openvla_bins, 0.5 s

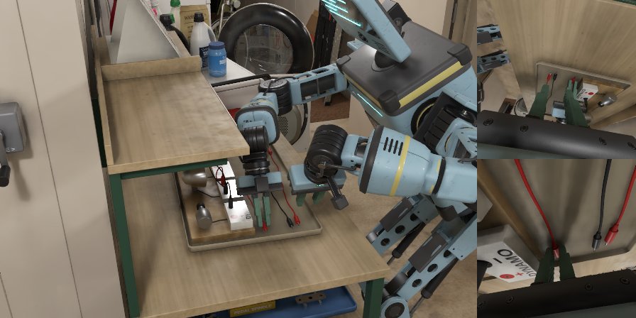R 64 159 1404, 13 99 -1, 98 -12 17, 10. L 156 91 1241, -8 54 84, -98 11 -17, 28. Base. Camera 814, -2 -89 -46

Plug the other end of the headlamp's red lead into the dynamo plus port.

121 100 124 144 88 143 0 128 128 128 128 128 128 64 128 128 128
